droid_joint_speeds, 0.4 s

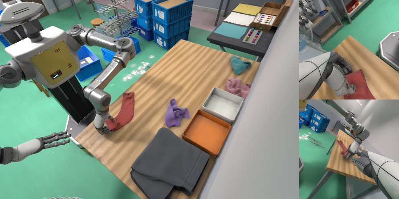R joints 45 99 -44 119 137 -47 -54, 509 -350 920, 7 20 -98, 32 92 21, 39, tips 30 105 101, 29 155 104, 5 166 110, -18 153 110. L joints 87 27 -80 97 92 -68 -12, 578 -69 828, 5 37 -93, 12 92 38, 43, tips 14 -21 134, 25 -80 135, 6 -80 135, -12 -81 131. Torso joints 603. Base. Camera 1083 -253 1601, -42 47 -78, 80 60 -7

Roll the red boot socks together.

[0.00, 0.00, 0.00, 0.00, 0.00, 0.00, 0.00, 0.62, 0.000, 0.000, 0.000, 0.000, 0.000, 0.000, 0.000, 0.000, 0.000, 0.000, 0.000, 0.000, 0.03, -0.03, -0.04, -0.02, -0.01, -0.05, 0.02, 0.69, 0.004, -0.014, 0.000, -0.001, 0.012, -0.001, 0.000, 0.011, -0.001, 0.000, 0.012, 0.000, 0.000, 0.000, 0.000, 0.000]
